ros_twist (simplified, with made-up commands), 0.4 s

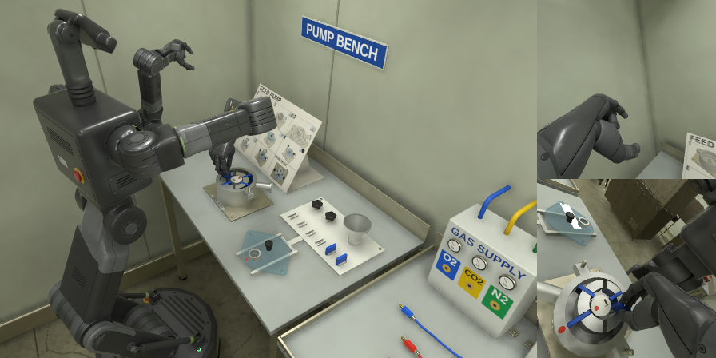R 364 -117 110, -2 1 -100, -96 -27 2, 3, tips 15 37 124, 23 55 125, 6 55 125, -10 43 56, -22 42 51. L 469 160 428, 77 0 -64, -49 -64 -59, 34, tips 15 -13 124, 15 -81 126, 6 -43 74, -10 -41 66, -21 -39 60. Base. Camera -375 -1004 910, 60 55 -59, 68 -74 0

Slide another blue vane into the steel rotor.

right_twist: {linear: {x: 0.000, y: 0.001, z: -0.022}, angular: {x: 0.00, y: 0.00, z: 0.00}}
right_gripper: {position: 0.000}
right_thumb: {thumb_x: 0.000, thumb_y: 0.000, thumb_z: 0.000}
right_index: {index_x: 0.000, index_y: 0.000, index_z: 0.000}
right_middle: {middle_x: 0.000, middle_y: 0.000, middle_z: 0.000}
right_ring: {ring_x: 0.000, ring_y: 0.000, ring_z: 0.000}
right_little: {little_x: 0.000, little_y: 0.000, little_z: 0.000}
left_twist: {linear: {x: 0.000, y: 0.000, z: 0.000}, angular: {x: 0.00, y: 0.00, z: 0.00}}
left_gripper: {position: 0.033}
left_thumb: {thumb_x: 0.000, thumb_y: 0.000, thumb_z: 0.000}
left_index: {index_x: 0.000, index_y: 0.000, index_z: 0.000}
left_middle: {middle_x: 0.000, middle_y: 0.000, middle_z: 0.000}
left_ring: {ring_x: 0.000, ring_y: 0.000, ring_z: 0.000}
left_little: {little_x: 0.000, little_y: 0.000, little_z: 0.000}
cmd_vel: {linear: {x: 0.000, y: 0.000}, angular: {z: 0.000}}
